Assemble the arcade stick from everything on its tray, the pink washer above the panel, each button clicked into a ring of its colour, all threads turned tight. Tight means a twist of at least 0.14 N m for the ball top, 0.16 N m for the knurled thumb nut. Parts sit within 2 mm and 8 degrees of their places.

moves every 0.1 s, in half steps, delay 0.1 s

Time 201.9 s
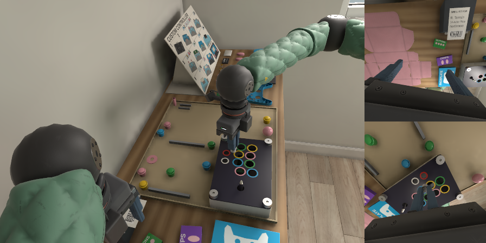C540 R525635375501600500557500582010e622590456 L465601293501600500553500585110e508564176

R488512492
R495504497
R501504498
hold
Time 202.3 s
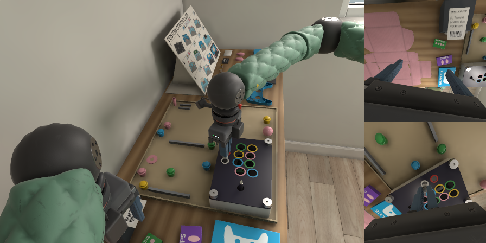C540 R520637373500600500553500585010e617591453 L465601293500600500553500585110e508564176

R503500499
hold
hold
R502496501
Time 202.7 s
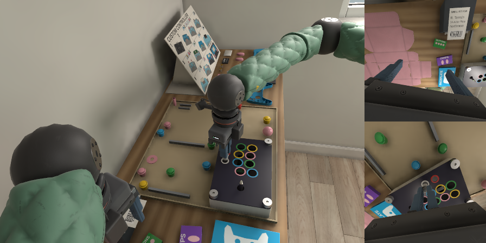C540 R520638372500600500553500585010e617591453 L465601293500600500552500585110e509564176

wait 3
R502502501
R502506501
R502506501
R503506499
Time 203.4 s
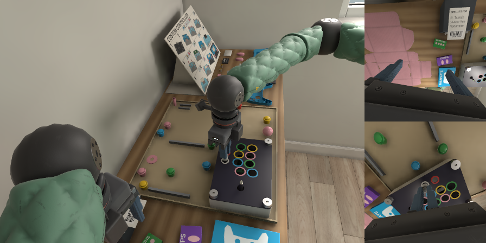C540 R520639373500600500553500585010e617591453 L465601293500600500553500585110e508564176

R503506499
R504506501
R504504501
R502504501
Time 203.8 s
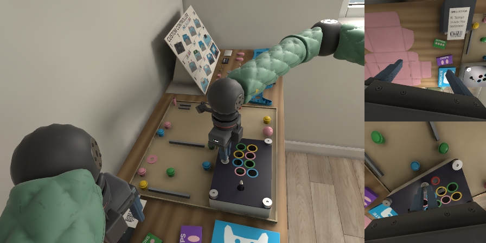C540 R520641373500600500553500585010e617592453 L465601293500600500553500585110e508564176

R502504501
hold
hold
R503498499
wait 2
R502504501
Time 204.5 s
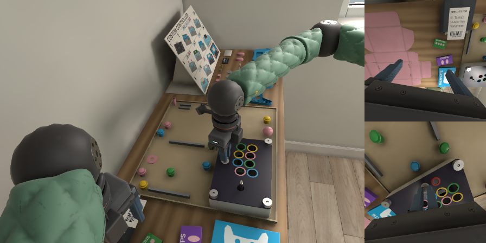C540 R520642372500600500553500585010e617593453 L465601293500600500553500585110e508564176

R502512501
R504516501
R504516501
R503518499
